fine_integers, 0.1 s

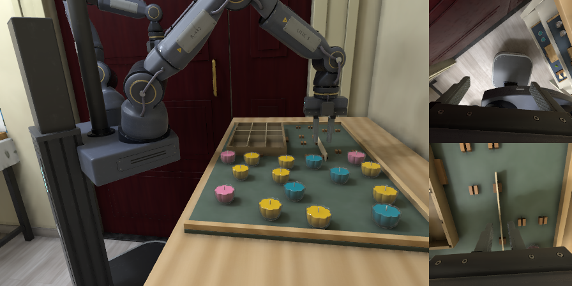R 444 -530 903, 0 0 -100, 64 -77 0, 26. L 307 162 1097, 0 0 -100, 0 -100 0, 110. Base. Camera -286 -938 1166, 59 74 -32, 77 -63 -5
44361,-53001,90271,29546,10663,-61,2642,30739,16226,109669,-31401,2,28,11000,0,0,0

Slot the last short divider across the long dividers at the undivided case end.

44826,-52673,88461,29542,10660,-54,2642,30761,16199,109668,-31408,1,14,11000,-1,7,3
